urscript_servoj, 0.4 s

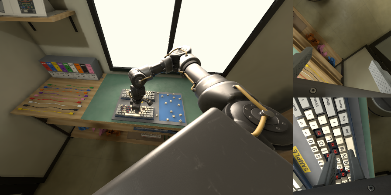R joints 84 31 -105 109 -70 -13 117, 474 -190 859, 6 6 -100, -77 64 0, 22. L joints -19 137 22 110 -69 39 134, 431 451 1195, 0 0 -100, 0 100 0, 110. Torso joints 766. Head -33 50. Camera 114 -40 1457, 54 -35 -77, -54 -84 0
servoj([1.4684, 0.5365, -1.8319, 1.9074, -1.2230, -0.2297, 2.0361]) # right
rq_move(204) # right
servoj([-0.3313, 2.3824, 0.3926, 1.9117, -1.2050, 0.6809, 2.3450]) # left
rq_move(0) # left
set_torso([0.766])
set_head([-0.5691, 0.8740])

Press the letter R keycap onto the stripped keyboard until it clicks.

servoj([1.5628, 0.6739, -2.0315, 2.0865, -1.2467, -0.1711, 2.1580]) # right
servoj([-0.3321, 2.3824, 0.3928, 1.9118, -1.2046, 0.6803, 2.3455]) # left
